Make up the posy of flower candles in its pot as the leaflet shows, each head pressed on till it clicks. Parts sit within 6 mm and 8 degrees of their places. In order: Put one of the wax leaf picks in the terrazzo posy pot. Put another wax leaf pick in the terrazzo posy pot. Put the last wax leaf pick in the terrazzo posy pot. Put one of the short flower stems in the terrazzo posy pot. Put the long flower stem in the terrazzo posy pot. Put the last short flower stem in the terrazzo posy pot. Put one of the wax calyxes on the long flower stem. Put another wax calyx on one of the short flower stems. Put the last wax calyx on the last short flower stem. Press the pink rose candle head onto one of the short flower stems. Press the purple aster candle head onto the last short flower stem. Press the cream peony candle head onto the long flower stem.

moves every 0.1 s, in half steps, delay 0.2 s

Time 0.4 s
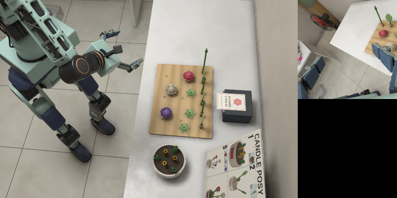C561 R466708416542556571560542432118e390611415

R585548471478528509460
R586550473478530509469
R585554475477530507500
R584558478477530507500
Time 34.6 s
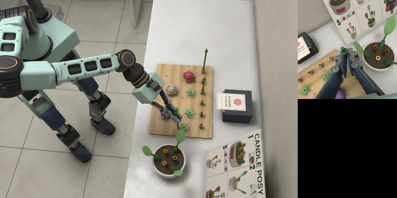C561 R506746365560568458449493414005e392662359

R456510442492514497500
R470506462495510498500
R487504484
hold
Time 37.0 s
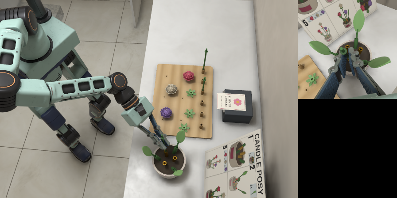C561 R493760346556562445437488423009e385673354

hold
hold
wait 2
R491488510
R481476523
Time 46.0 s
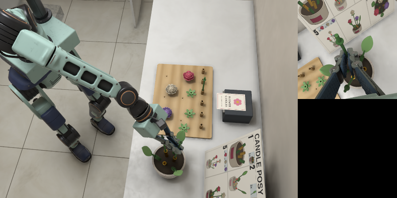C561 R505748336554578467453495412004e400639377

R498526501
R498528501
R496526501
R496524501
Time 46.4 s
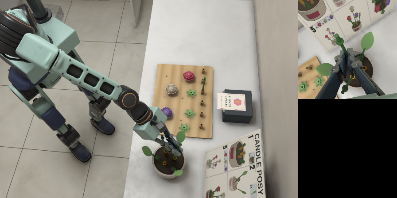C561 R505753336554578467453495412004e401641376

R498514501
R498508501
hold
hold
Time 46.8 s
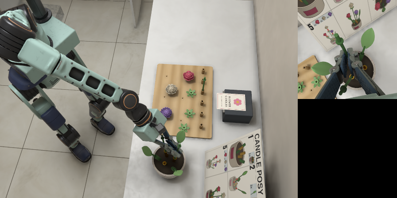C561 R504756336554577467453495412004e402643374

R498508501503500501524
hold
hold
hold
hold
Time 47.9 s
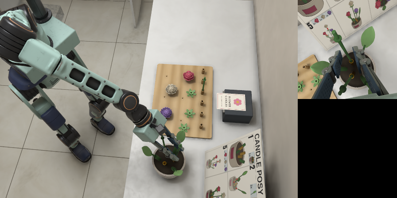C561 R504757336554578468453496412030e402643374

R476456531500498500500
R496464555499494498500
R519476576501492497500
R539488588501490497500
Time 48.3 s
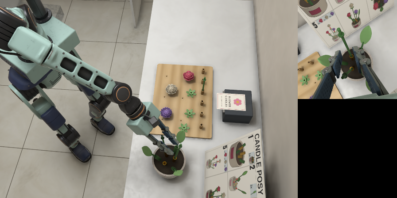C561 R500750340554578468453496412030e397635379

R547496593501488497500
R549502597503486497500
R547506593502486495500
R545512594500486496500
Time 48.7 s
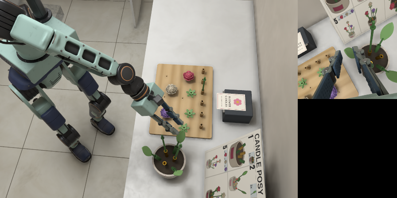C561 R506745359558576472460497408030e399632382

R542520595500486496500
R539526594500488496500
R536532593500488496500
R532538593500488496500
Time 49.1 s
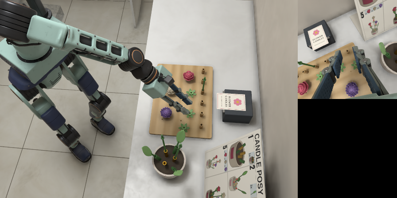C561 R516747379563575479469499405030e406637382

R529542592500488496500
R530540587500488496500e546556493
R528538582499488496500
R523534570499490498500
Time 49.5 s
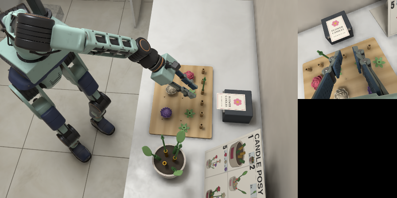C561 R523755400567573484478500403030e416646381

R517526554501492497500
R509514529
R503504507
hold
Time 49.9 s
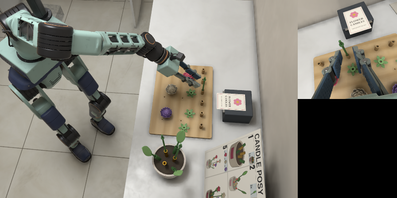C561 R528762415569571489485499401030e425656382

hold
R510512498
R523524498
R529530497
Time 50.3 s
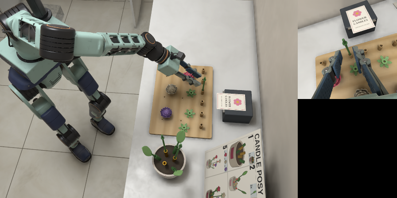C561 R528763416570571490485500401030e425657382

R526528496
R522524496
R518518497
R510508498
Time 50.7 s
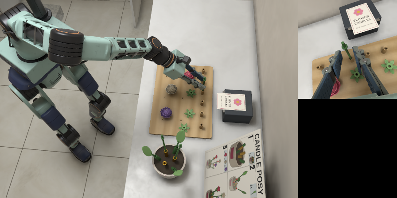C561 R534769415569571490485500401030e429662383

hold
hold
hold
R500500500500500500470
hold
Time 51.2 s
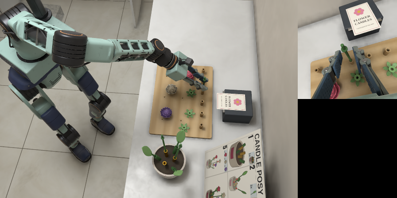C561 R536771415569571490485500401030e431665383

hold
hold
hold
hold
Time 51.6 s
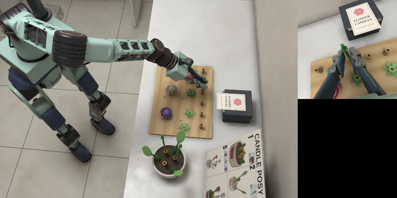C561 R536771415569571490485500401015e431665383

R500498500
R500482500
R500462500
R500446500
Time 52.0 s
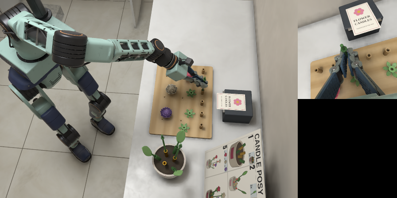C561 R536771415569571490485500401004e431665383

R495440493500502500500
R483436472502506499500
R468440452504512499500
R456448431506518498500
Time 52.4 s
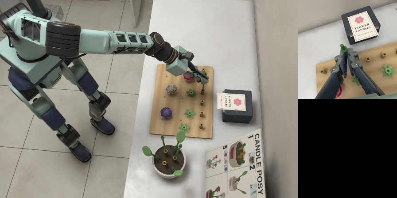C561 R535760415570571489485500401004e428656385

R450456423506520500500
R446460418506520500500
R446460416506522498500
R446462416506522498500e435466489
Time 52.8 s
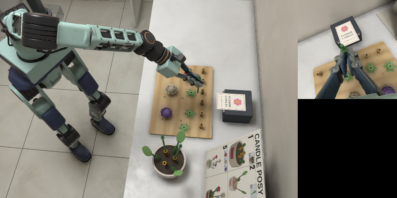C561 R527749401569571484473504404004e416645382

R448464415506522500500e438466494
R447466413506522500500
R449470415506522498500
R451476412507522497500
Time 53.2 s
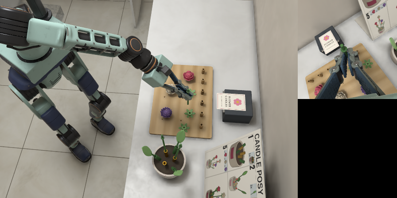C561 R515740383567571476458509410004e401636380

R453482407508522499500
R456490403508522499500
R460500402507522497500
R464514402506522498500
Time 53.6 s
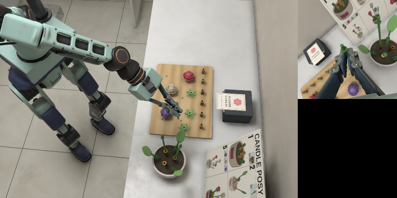C561 R506735366564571470446514417004e390631380

R470526402506520498500e482528466
R475534409507518497500
R479538418507516497500
R489542451504512499500
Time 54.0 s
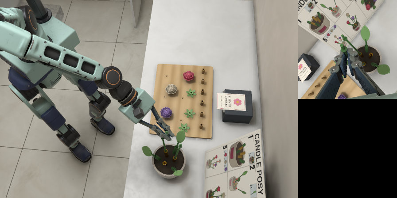C561 R497736345559572464434519428004e386633376

R497542482
R501526497
hold
hold
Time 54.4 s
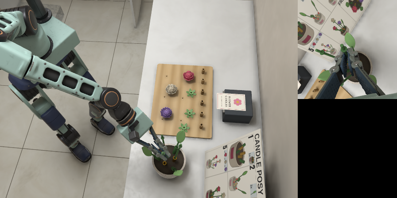C561 R494746331557573462427523436004e385641369

hold
R491506493
R484510487
R478512483
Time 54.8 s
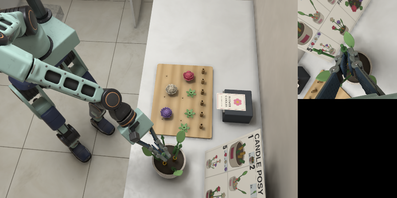C561 R494747331557573461427523436004e385642368

R482512486
R490512491
R497512499
R503512503
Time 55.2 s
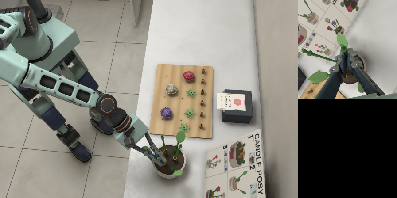C561 R490749327557573462427523436004e382644367

R503512503
R503516503
R504522505
R505526507
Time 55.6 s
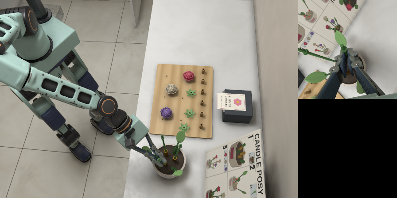C561 R490752328557573462427523436004e382646365

R505530507
R504526505
R504522505
R501514504
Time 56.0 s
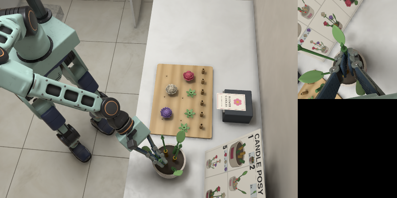C561 R491758329557573462427523436004e383651362

hold
R501508502502500499500
hold
hold
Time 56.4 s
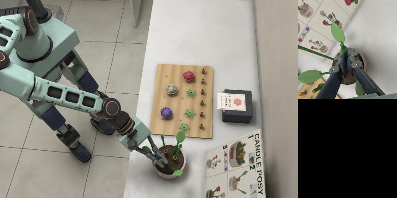C561 R492760329557572461427523436004e383654361

R501508502503500501524
hold
R503506501500500500500
hold
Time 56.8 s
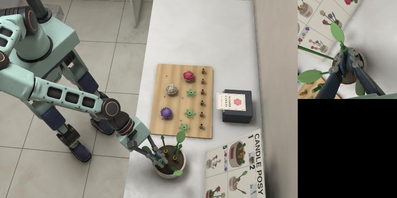C561 R491760330557573462427524436011e383654360

hold
hold
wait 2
R488486507500500500512
R476472516
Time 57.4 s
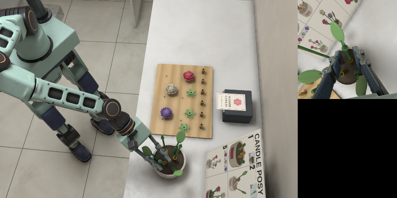C561 R492761329557572461427524436030e383655360

R469460521
R468456523
R467448526500498500500
R474440532498494501500
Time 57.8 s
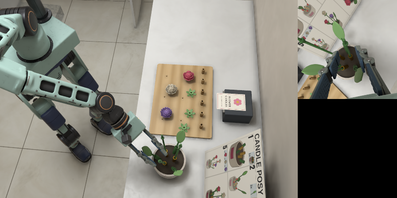C561 R488755332557572461427524436042e379649362

R495428536496488500500
R519418542491482499500
R531414546489478498500
R539418551489474498500
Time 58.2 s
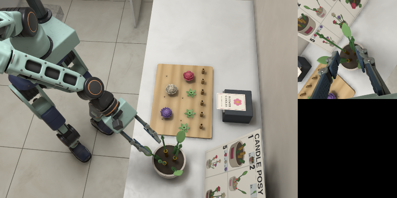C561 R483742339559571463430523432042e373636371

R544440558489470498500
R550466568489468498500
R550502573489468498500
R551532575489466498500
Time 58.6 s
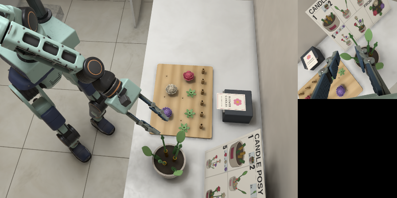C561 R492725352568567470447516417042e374625383

R547556572489468500500
R542568569491472499500
R537574567494474500500
R536578563494474500500
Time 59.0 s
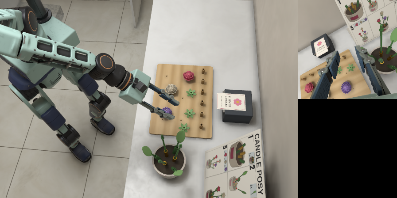C561 R501731366574565480466510406042e379632375

R537578561492474501500
R534578560492476501500
R529580553494480500500
R524580544496484500500
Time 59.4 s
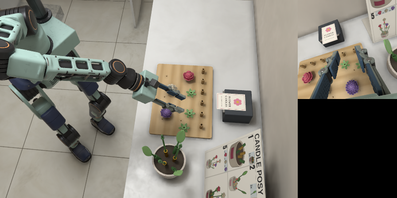C561 R509747380576564491485504401042e389649364

R515576528498488501500
R507572512498494501500
R501562504
R499552503
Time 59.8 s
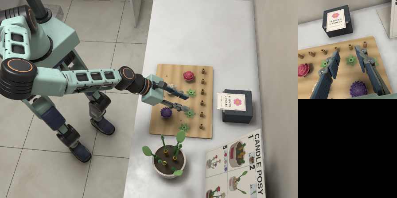C561 R515766390576564499498500400042e398666359

R500528500
hold
hold
hold
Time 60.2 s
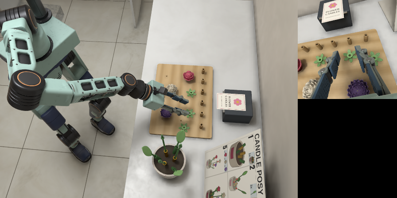C561 R515775391577564498498500400042e399677357

hold
R506514500
R514530499
R519538499
R517536500
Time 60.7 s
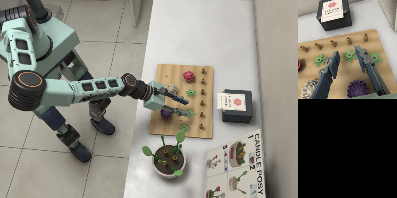C561 R515776391577564498498500400042e400678357

R515530500
R513524499
R506514500
hold
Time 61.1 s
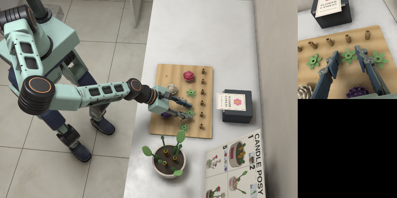C561 R519784390576564498498500400042e403686357

hold
hold
R500500500500500500470
hold
hold
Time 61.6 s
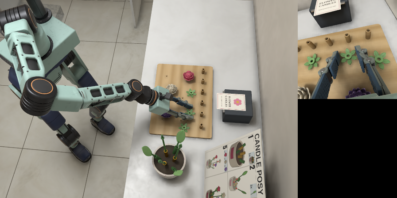C561 R520786390576564498498500400042e404688357

hold
hold
hold
R500496500
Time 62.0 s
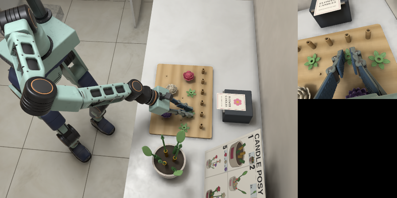C561 R520786391576564498498500400017e404688357

R500480500
R499462498
R496444491
R493430481
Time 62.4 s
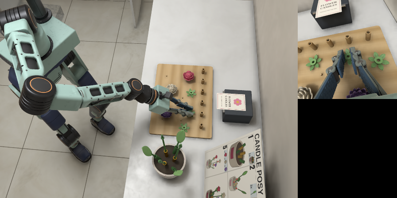C561 R520783390577564498498500400017e404686357

R484424463501500504500
R474422450502502506500
R470420439500504504500
R469420437500502504500
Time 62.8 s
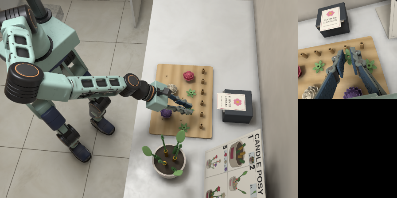C561 R517768384576565498498500400017e400671359

R470422434500502506500
R469424433500504506500
R469428431500504504500
R467430427500504504500
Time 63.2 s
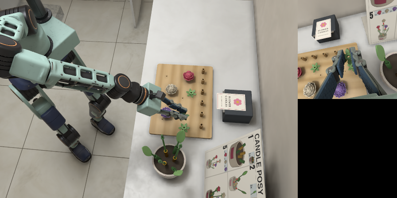C561 R511753372574568497496500400017e392649366

R464436424500504506500
R463438422500504506500
R462444420500504504500
R463450422500504504500
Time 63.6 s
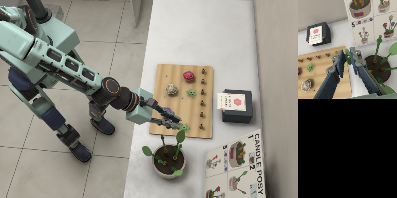C561 R503736354570571495493500400017e389632379

R468460435500504504500
R476468449500504504500
R488484475
R496496491
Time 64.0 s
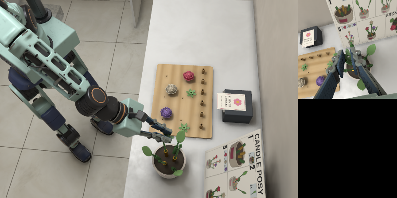C561 R496726339568573493490500401017e388625386

hold
hold
R516504498
R533508496500498500500e520518486
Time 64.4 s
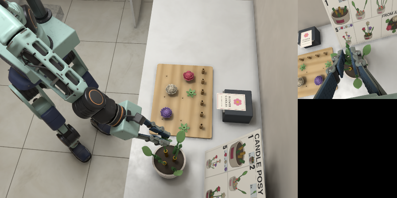C561 R495724337567573493489500401017e389624387

R543510494500496500500
R547510494499496498500
R543508496
R536508494500498500500
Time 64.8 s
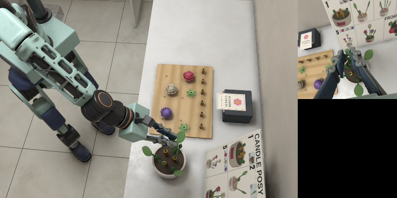C561 R500726336567574494491500400017e392628385

R520508496500498500500
R506510498
R497510499
R498512501
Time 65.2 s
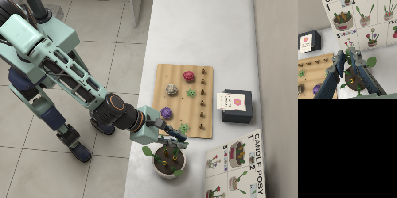C561 R508728335567574495493500400017e398632383

R498516501
R498518501
R497520499
R498522501
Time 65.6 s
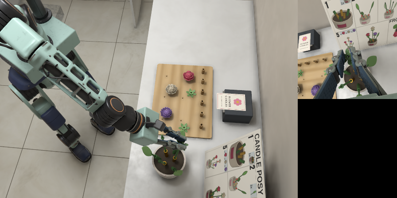C561 R508731335568573495493500400017e398633382

R498514501
hold
hold
hold
